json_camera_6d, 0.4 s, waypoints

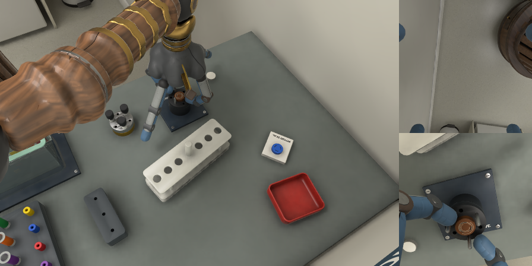R -51 -93 786, -2 51 86, -87 -44 23, 37, tips 0 -28 163, 146 0 158, 0 28 163, -147 0 157. L -177 -543 982, -2 51 86, -6 86 -51, 195, tips 0 110 179, 110 0 179, 0 -110 179, -110 0 179. Base. Camera 688, 2 -50 -86
{"right": {"position": [-0.051, -0.093, 0.786], "rotation": [-0.492, 0.745, -0.450, -0.870, -0.435, 0.231], "gripper": 0.037, "thumb": [0.000, -0.028, 0.163], "index": [0.146, 0.000, 0.158], "middle": [0.000, 0.028, 0.163], "ring": [-0.147, 0.000, 0.157]}, "left": {"position": [-0.177, -0.543, 0.982], "rotation": [0.998, 0.061, -0.011, -0.058, 0.859, -0.508], "gripper": 0.195, "thumb": [0.000, 0.110, 0.179], "index": [0.110, 0.000, 0.179], "middle": [0.000, -0.110, 0.179], "ring": [-0.110, 0.000, 0.179]}, "base": [0.000, 0.000, 0.000]}

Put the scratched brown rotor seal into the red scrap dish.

{"right": {"position": [-0.051, -0.091, 0.789], "rotation": [-0.493, 0.746, -0.449, -0.870, -0.435, 0.232], "gripper": 0.036, "thumb": [0.000, -0.026, 0.163], "index": [0.146, 0.000, 0.158], "middle": [0.000, 0.026, 0.163], "ring": [-0.147, 0.000, 0.157]}, "left": {"position": [-0.177, -0.543, 0.981], "rotation": [0.998, 0.061, -0.012, -0.058, 0.860, -0.507], "gripper": 0.195, "thumb": [0.000, 0.110, 0.179], "index": [0.110, 0.000, 0.179], "middle": [0.000, -0.110, 0.179], "ring": [-0.110, 0.000, 0.179]}, "base": [0.000, 0.000, 0.000]}
